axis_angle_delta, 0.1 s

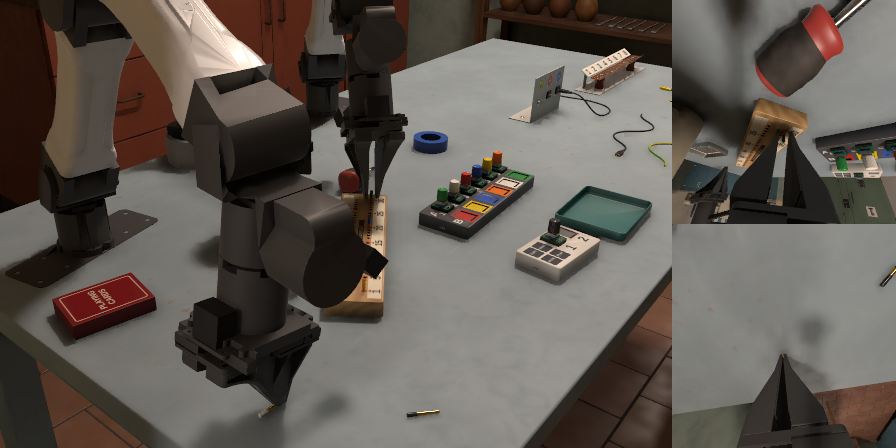R 436 -426 13, -3 -17 -99, 98 -20 0, 2. L 334 -41 34, 29 -37 -88, 80 61 0, 13. Camera 720 -833 441, -43 77 -46, 87 49 0

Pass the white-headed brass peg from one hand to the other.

right position: -0.1 0.1 0.7; rotation: 0.16 -0.36 0.92 1.0; gripper: 0.1
left position: 0.0 0.0 0.0; rotation: 0.78 0.63 -0.03 0.1
